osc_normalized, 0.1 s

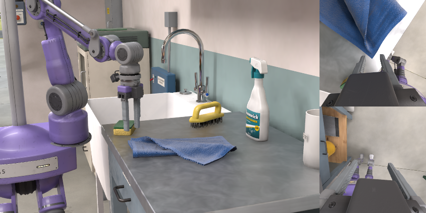R 392 -98 1108, 0 0 -100, 0 -100 0, 80. L 221 346 944, 0 0 -100, 48 -88 0, 37. Camera 1512 -8 1324, -92 32 -23, 34 94 -2

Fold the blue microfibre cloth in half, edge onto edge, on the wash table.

[0.000, 0.000, 0.000, 0.000, 0.000, 0.000, -1.00, 0.003, -0.002, -0.058, 0.000, 0.000, -0.032, 0.07]
